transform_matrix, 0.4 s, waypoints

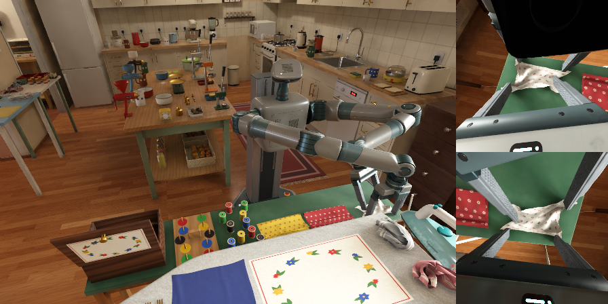R 689 177 813, 0 0 -100, 8 100 0, 121. L 617 192 818, 51 15 -84, 29 -96 0, 113. Base. Camera 1226 -654 1633, -81 23 -54, 29 96 -3
right matrix: -0.997 0.079 -0.002 0.689 0.079 0.997 0.000 0.177 0.002 0.000 -1.000 0.813; gripper: 0.121
left matrix: 0.807 0.293 0.512 0.617 0.249 -0.956 0.155 0.192 0.535 0.003 -0.845 0.818; gripper: 0.113
base: 0.000 0.000 0.000

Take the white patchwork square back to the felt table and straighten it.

right matrix: -0.997 0.072 0.004 0.690 0.072 0.997 0.004 0.177 -0.003 0.004 -1.000 0.806
left matrix: 0.813 0.285 0.507 0.617 0.246 -0.958 0.144 0.192 0.527 0.007 -0.850 0.808; gripper: 0.109
